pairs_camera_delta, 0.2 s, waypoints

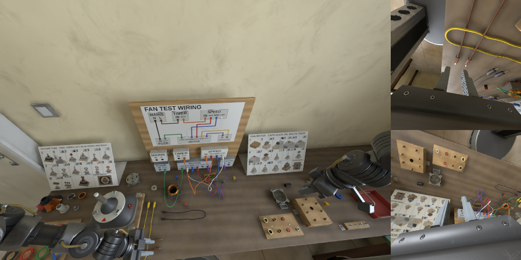R 427 232 508, -12 63 77, -84 36 -42, 28. L -205 540 598, 52 60 61, -10 -66 74, 28. Base. Camera 863, 0 -75 -67

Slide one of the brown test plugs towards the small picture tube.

R: position x=+0 y=+0 z=+0 | L: position x=+6 y=+7 z=+7 grip=-4 | base forward=+0 left=+0 turn_left=+0.0
